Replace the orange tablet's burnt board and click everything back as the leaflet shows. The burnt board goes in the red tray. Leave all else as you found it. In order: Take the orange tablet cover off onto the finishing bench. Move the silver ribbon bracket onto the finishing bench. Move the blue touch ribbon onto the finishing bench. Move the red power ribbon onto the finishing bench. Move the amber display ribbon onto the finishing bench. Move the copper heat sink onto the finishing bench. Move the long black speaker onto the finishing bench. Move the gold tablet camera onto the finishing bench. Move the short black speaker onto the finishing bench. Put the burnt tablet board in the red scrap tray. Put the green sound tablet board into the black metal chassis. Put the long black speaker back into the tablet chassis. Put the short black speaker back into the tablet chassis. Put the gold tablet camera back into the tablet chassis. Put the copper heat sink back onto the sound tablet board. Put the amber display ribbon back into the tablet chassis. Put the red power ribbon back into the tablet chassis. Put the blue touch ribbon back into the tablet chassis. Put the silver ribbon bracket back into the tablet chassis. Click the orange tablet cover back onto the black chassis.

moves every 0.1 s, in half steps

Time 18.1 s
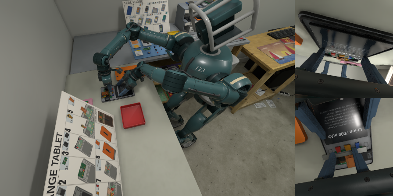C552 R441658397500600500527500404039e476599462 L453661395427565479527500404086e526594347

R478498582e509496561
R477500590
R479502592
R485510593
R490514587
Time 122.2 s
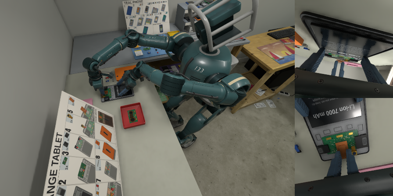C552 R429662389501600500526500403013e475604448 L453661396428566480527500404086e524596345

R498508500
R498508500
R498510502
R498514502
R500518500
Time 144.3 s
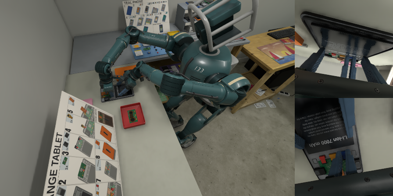C552 R444665387501600500525500403009e475601454 L452661396428566480527500404086e524596345

hold
R498498502500500500510
R498498502500500500505
hold
hold
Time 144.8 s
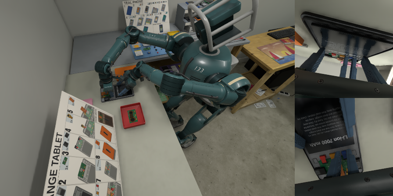C552 R444664387501600500525500403014e475601454 L452661396428566480527500404086e524596345

R500498500
R500490500
R498482504502498500534
R491486523
R486494547
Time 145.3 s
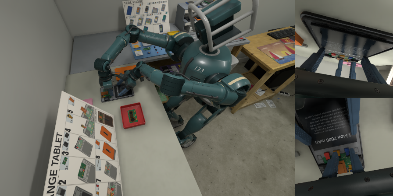C552 R443661390501600501526501403031e475600455 L453661395428566480527500404086e524596345

R479496574
R475492592
R474492600e513496578
R476494602500500498500e517496577
R480498602
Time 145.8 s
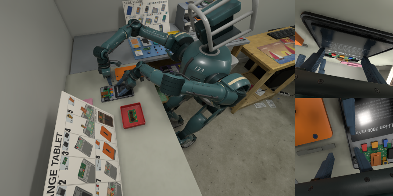C552 R437659414501600500526500403048e478600474 L453661396428566480527500404086e524596345

R484500601
R496508582
R505514557
R505516529
R501516510
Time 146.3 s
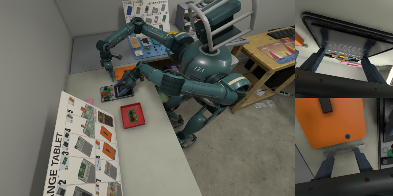C552 R436662430501600500526500403048e482602489 L452661396428566480527500404086e524596345

hold
R498506500
hold
hold
R500506500
R500510500500498498500
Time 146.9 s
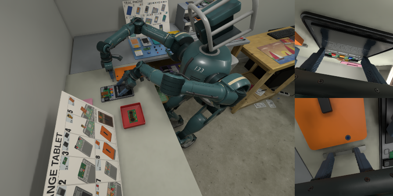C552 R437663430501600501526500404048e482603489 L452661396428566480527500404086e524596345

R500510502
R498508500
R498506500
hold
R498502500500500500460
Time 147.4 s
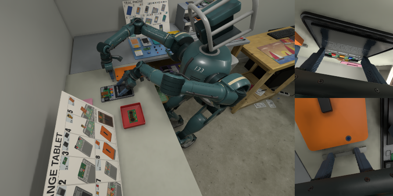C552 R437664431502600501527500404047e482604489 L452661396428566480527500404086e524596345

R498502500500500500460
R500502502500500500460
R500502502500500500490
R498502500500500500490
R498502500500500500490
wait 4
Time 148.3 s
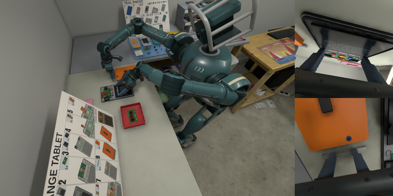C552 R437664431502600501527500404039e482604489 L452661396428566480527500404086e524596345

R498494500
R496484498
R492478483
R486478466
R491484441500502500500
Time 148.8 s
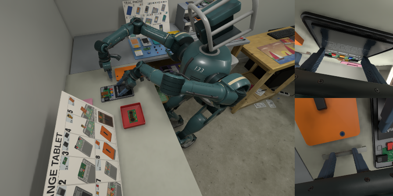C552 R435659426502600500527500404039e481602486 L452661396428566480527500404086e524596345

R500492419e482484435
R509498408
R513500409
R517506409
R519508412
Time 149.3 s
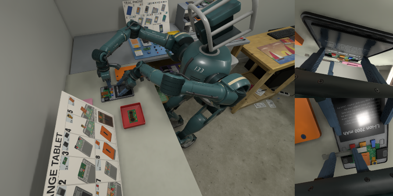C552 R438659402502600501526500403039e476600468 L452661396428566480527500404086e524596345

R517506425
R510508447
R506512470
R501516490
R498512500
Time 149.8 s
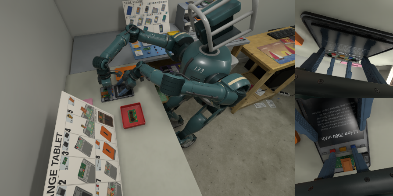C552 R441662392502600501526500403039e475601458 L452661396428566480527500404086e524596345

hold
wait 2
R498504500
R498506498500502500500
R498506498
R498506500
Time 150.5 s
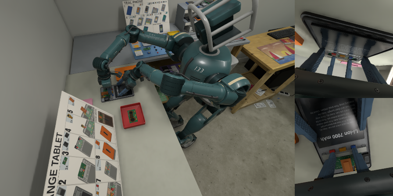C552 R441663392501600501525500403039e475602458 L452661396428566480527500404086e524596345

R498510500
R498514500
R498520500
R500526502502500500500
R502528504e500502502
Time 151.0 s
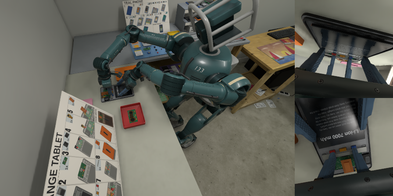C552 R441663392501600499525499403039e475602459 L453661396428566480527500404086e524596345

R503526508
hold
R503520508
R501514506
R500508502
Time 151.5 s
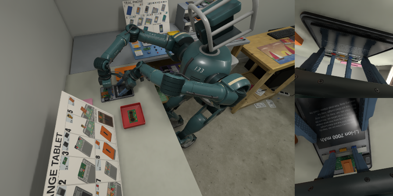C552 R441663392500600500525500403039e475601459 L453661395428566480527500404086e524596345

R498502502
R498498500
hold
hold
R498498502502500500510 L502504498
R498496502502500500507 L502494500
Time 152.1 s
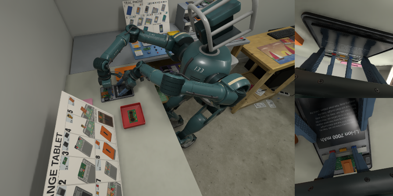C552 R441663392501600500525500403042e475601458 L453661396428567480527499404086e524596345

R500490500 L500484500
R502484504 L504478500
R499486524 L520484502
R498494550500500500490 L539492511
R503496579 L558494517
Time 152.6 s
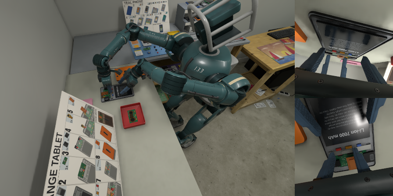C552 R440660398501600501525501403037e476600463 L457658397429567480526499404086e525593345

R508492598 L574494519
R517492607e524496600 L582494522
R526492606e532498601 L584492522500500500500
R539494599500500498500e539504597 L584494522
R551496593 L580494522
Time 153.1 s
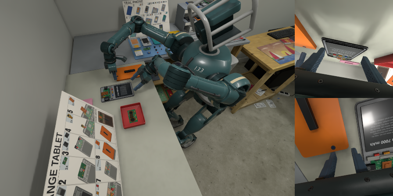C552 R446658424501600501525500403036e483600489 L478656402429567480526499403086e528587346

R567496580 L568496518
R579498568 L551496512
R575498545 L527498507
R559500527
R533506512 L500502500
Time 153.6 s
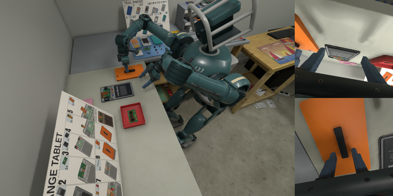C552 R464657440501600501525500403036e494605508 L489655405429567480526499403086e529585349

R512512503
R502510500
hold
hold
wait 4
R502500498
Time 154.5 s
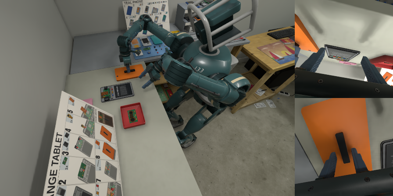C552 R465659440501600501525501403036e495606509 L489655405429567480526499404086e529585349

hold
R500500500
hold
R500506500
R500518498498498500500
R500520498
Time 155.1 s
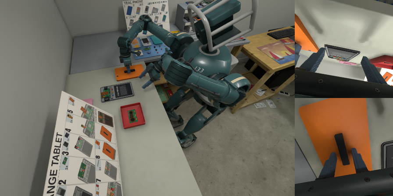C552 R465661440502600500526500403036e495606509 L489655405429567480526499404086e529585349

R498514500
hold
R500502500
R500500500500500500464
hold
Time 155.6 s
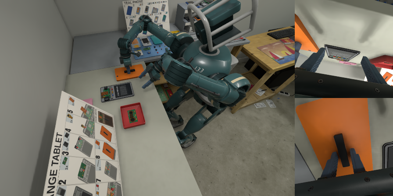C552 R465662440501600500526500404025e495607509 L489655405429567480526499404086e529585349

hold
hold
hold
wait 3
R500494500 L500482500
R500488500 L500466500
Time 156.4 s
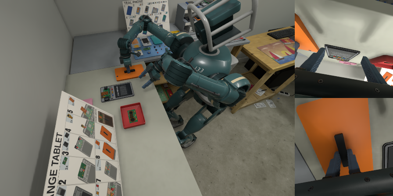C552 R465662440502600500526500404017e495607509 L489654405429567480526499404086e529584349

R500478500e504490502 L500458500
R498474496e502486500 L500462500
R494476481e490480483 L500476500
R486482462 L500492500500502500500
R477486439
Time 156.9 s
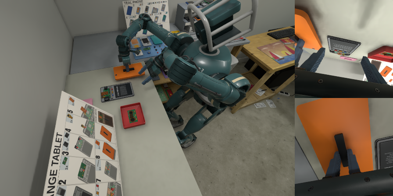C552 R464657436501600500526500404017e493603505 L489646405429567480526499403086e531581347

R471486422
R468488416
R468492416
R468496416 L500500500
R468500416e470484414
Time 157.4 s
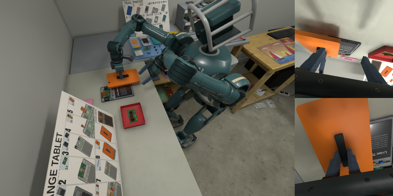C552 R456654415502600500526500404017e482597484 L489646405429567480525499403086e531581347

R468506416
R470510418 L500504500
R474514432500500500500 L500518500
R480512449 L500532500
R489514475 L500540500
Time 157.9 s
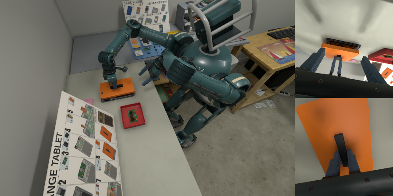C552 R448657395502600501526500403017e477597464 L489650405429567480525499403086e530582347

R497514492 L500538500
R500510500 L500524502
hold
hold
hold
R500504502
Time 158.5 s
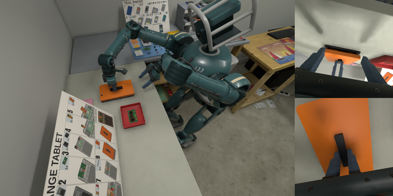C552 R448659394502600501526500403017e476598463 L489655405429567480525499403086e529584349

R500510502
R500512500502502500500
R500510500
R500508500500500500500
R500510502
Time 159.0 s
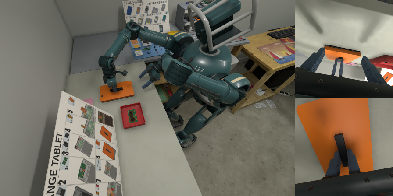C552 R448661394501600501526501403017e476599463 L489655405429567480525499403086e529584349

R500514500
R500522500
R500530500
R500534502
R500534504
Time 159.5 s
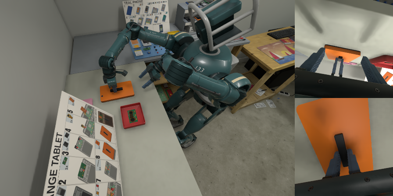C552 R448662394501600500526500403017e476599463 L489655405428567480525499403086e529584349

R499534506
R500534500
R502532496
R502520498
R500508500
R500500502 L498500498
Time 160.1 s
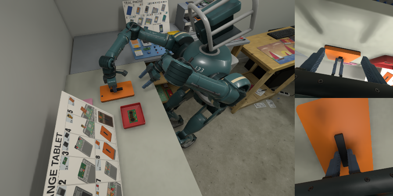C552 R448662394501600500526500403017e476599463 L489655405428567480525499403086e529585349

R500496502
R500492500
R502490500e503488494
R502490498
hold
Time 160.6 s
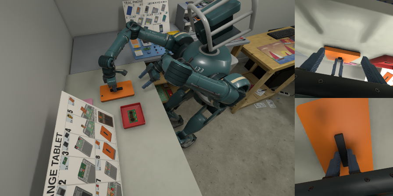C552 R448661394502600501526500403017e476598463 L489655405429567480525499403086e529584349

hold
hold
R500500500
R500502500
R500504500
R500504500500500500523
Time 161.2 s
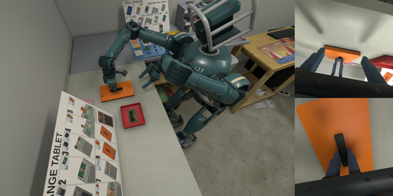C552 R448662394501600501526500403017e476598463 L489655405429567480525499403086e529584349

hold
hold
hold
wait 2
R500500500
R500490500
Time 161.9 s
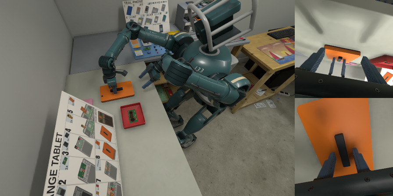C552 R448662394502600501526500403040e476599463 L489655405429567480525499403086e529584349

R500476502500500500530
R501456506
R502442514
R504436531
R507436545
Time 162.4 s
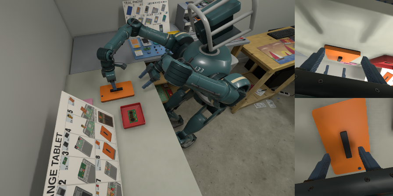C552 R448650398502600501526500403070e478594466 L489655405429567480525499403086e529584349

R509444559
R509454563
R507468557
R505478543e514490534
R503490523
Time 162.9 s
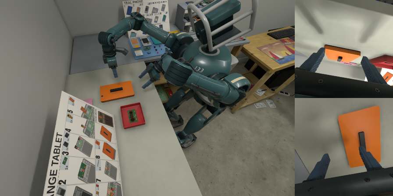C552 R450639412502600501526500403070e482591479 L489655405429567480525499403086e529584349

hold
hold
hold
hold
hold
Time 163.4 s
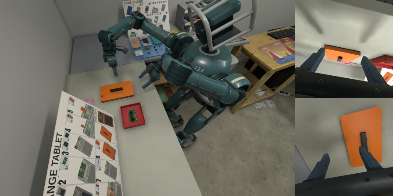C552 R450639413502600501526500403070e483591480 L489655405429567480525499403086e529584349

hold
hold
hold
hold
hold
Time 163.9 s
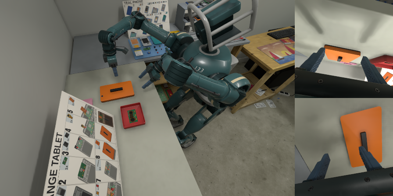C552 R450639413502600501526500403070e483591480 L489655405429567480525499403086e529584349

done
